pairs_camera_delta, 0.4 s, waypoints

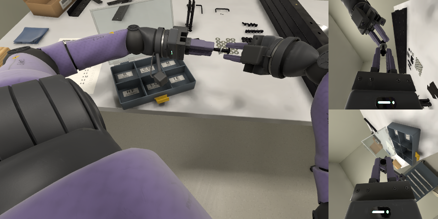R 155 -134 367, -53 -39 75, -10 91 39, 14. L 103 -144 375, 98 16 -9, 6 19 98, 13. Camera 404, 0 -53 -85

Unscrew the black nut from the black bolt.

R: position x=+0 y=+0 z=+0 rotation rx=+0.0 ry=-0.1 rz=-0.1 grip=-14 | L: position x=+0 y=+0 z=+0 rotation rx=+0.0 ry=-0.1 rz=+0.1 grip=+15
